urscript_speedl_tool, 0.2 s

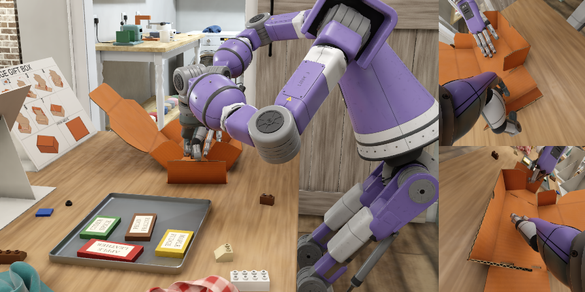R -14 453 1522, 6 97 21, -34 22 -91, 29, tips 56 104 74, 27 143 97, 4 153 103, -17 145 98. L -50 410 1207, 1 90 -43, 3 -43 -90, 23, tips 16 -21 105, 16 -76 108, 6 -43 74, -10 -40 66. Base. Camera 1248, 0 29 96, 100 -1 0

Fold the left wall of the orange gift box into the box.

speedl(in_tool([0.000, 0.000, 0.000, 0.00, 0.00, 0.00]), a=5) # right
rq_move(218) # right
set_thumb([0.000, 0.000, 0.000]) # right
set_index([0.000, 0.000, 0.000]) # right
set_middle([0.000, 0.000, 0.000]) # right
set_ring([0.000, 0.000, 0.000]) # right
speedl(in_tool([-0.004, 0.083, 0.066, 0.89, 0.02, 0.02]), a=5) # left
rq_move(195) # left
set_thumb([-0.002, 0.006, 0.004]) # left
set_index([0.000, 0.000, 0.000]) # left
set_middle([0.000, 0.000, 0.000]) # left
set_ring([0.000, 0.000, 0.000]) # left
set_base([0.000, 0.000, 0.00])
